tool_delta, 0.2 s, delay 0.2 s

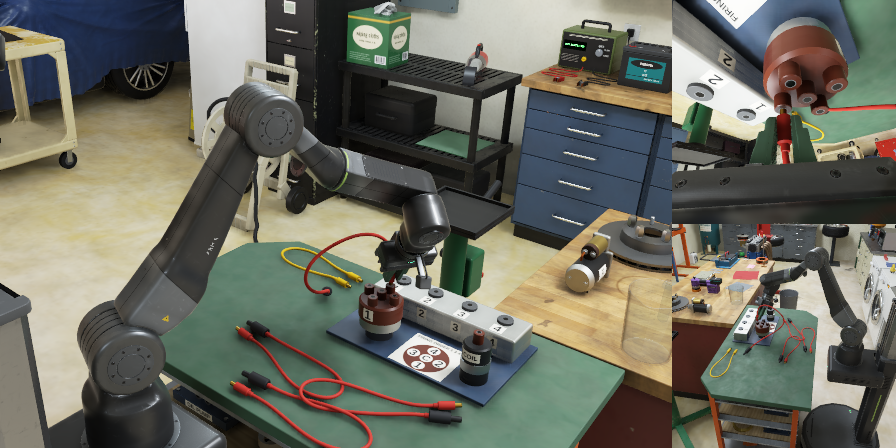R 137 758 1341, -19 82 54, -94 0 -33, 14. Base. Camera 904, 1 43 90, 100 -2 0

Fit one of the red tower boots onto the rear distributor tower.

R507501509500500500486
